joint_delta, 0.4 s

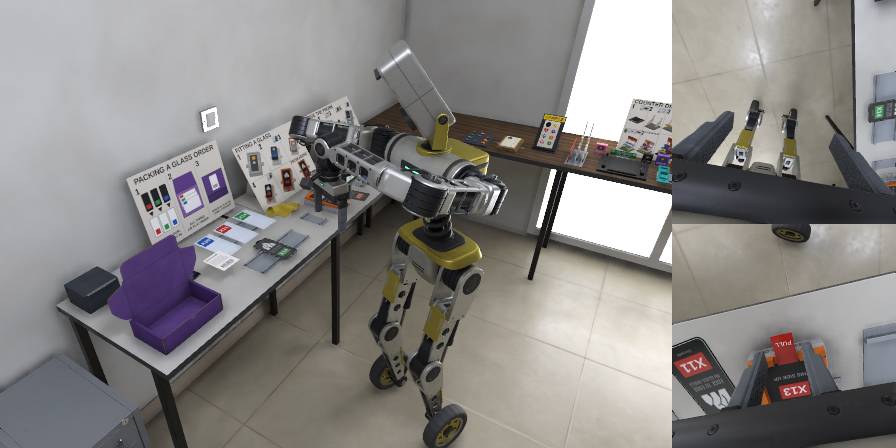R joints 97 49 121 118 105 55 75, 6 -518 57, 0 0 -100, 90 43 0, 40. L joints 110 13 -87 90 -70 97 -102, 403 -4 356, 0 0 -100, 0 -100 0, 110. Torso joints 467. Base. Camera 990 938 1021, -46 -71 -53, -84 54 0

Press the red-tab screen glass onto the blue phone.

R502482458365388517687500 L500500500501500500500500
